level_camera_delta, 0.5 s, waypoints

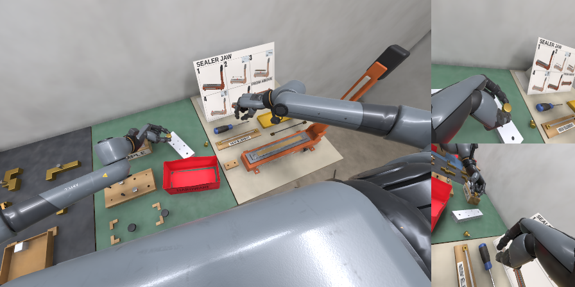R 106 542 441, -17 98 9, -87 -20 44, 0, tips 17 37 124, 24 56 125, 6 44 75, -13 40 67. L -203 578 364, 76 63 16, 36 -20 -91, 6, tips 16 -30 124, 25 -61 125, 6 -45 63, -14 -43 57. Base. Camera 718, 0 87 50, 100 0 0

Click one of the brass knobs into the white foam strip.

R500499500t500500500i500500500m500500499r500500499 L524558492504503490494t502496499i500504498m500501502r500501501 B500500500
